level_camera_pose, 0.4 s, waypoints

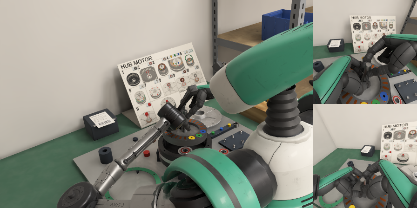R 48 532 927, -59 69 -42, -59 -3 81, 8, tips 13 34 123, 22 56 125, 7 58 125, -10 43 56, -22 42 51. L 45 578 924, 49 78 39, 59 4 -81, 12, tips 13 -33 124, 22 -59 125, 2 -61 124, -10 -43 56, -22 -42 51. Base. Camera 742, -4 46 88, 100 9 0
R512633482441569458441497581008t500500500i500500500m500500500r500500500l500500500 L511645481549578539559504419012t500500500i500500500m500500500r500500500l500500500 B500500500

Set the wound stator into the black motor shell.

R511633482448578464440497580000t508540478i497479489m498479489l501500501 L510646481556569546560505420000t504459478i498519491m503520491r500501501
